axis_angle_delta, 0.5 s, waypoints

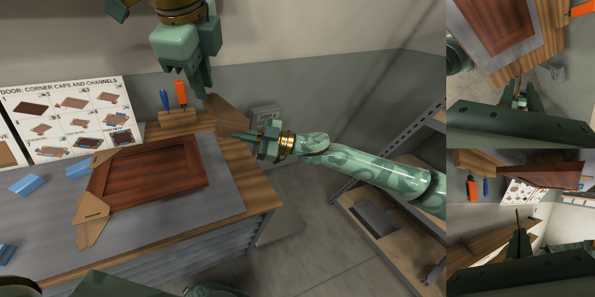R 495 52 217, 8 100 0, -93 7 -37, 2. L 443 117 367, 36 -3 -93, 92 -14 36, 24. Base. Head 12 45. Camera 159 17 492, 69 15 -71, 21 -98 0

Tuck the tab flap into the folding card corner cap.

right position: 0.0 0.0 0.0; rotation: 0.06 -0.99 -0.13 0.5; gripper: 0.0
left position: 0.6 0.0 -1.5; rotation: -0.41 0.05 0.91 3.8; gripper: 0.0
base: 0.0 0.0 0.0
head: -0.1 0.0
